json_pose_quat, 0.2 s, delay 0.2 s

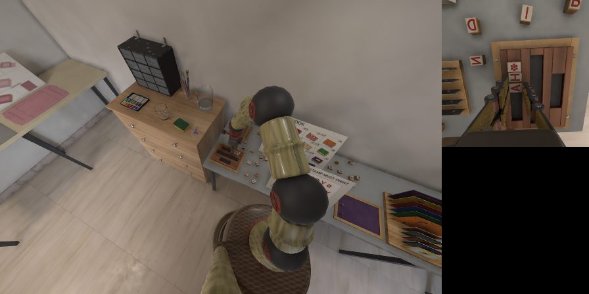R 558 173 48, -1 -1 -100, -94 33 0, 25. Base. Camera 46 202 957, 50 6 -86, 12 -99 0
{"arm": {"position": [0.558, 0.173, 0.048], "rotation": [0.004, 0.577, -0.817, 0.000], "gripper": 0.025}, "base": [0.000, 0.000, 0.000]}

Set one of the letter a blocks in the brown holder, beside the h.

{"arm": {"position": [0.558, 0.172, 0.041], "gripper": 0.020}}
